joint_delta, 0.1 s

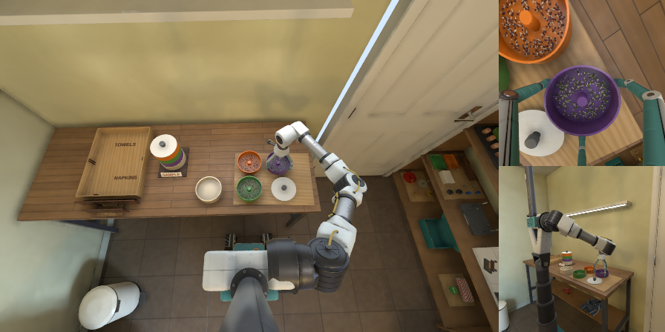R joints 53 36 -62 77 -119 87 -83, 566 -184 41, 0 -1 -100, 45 -89 0, 137, tips 0 -74 200, 65 39 200, -65 38 200. Torso joints 525. Base. Camera 37 -9 1167, 41 0 -91, -1 -100 0

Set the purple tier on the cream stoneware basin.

R506504504511504512504485t500512501i483489502m517489502 B500500500
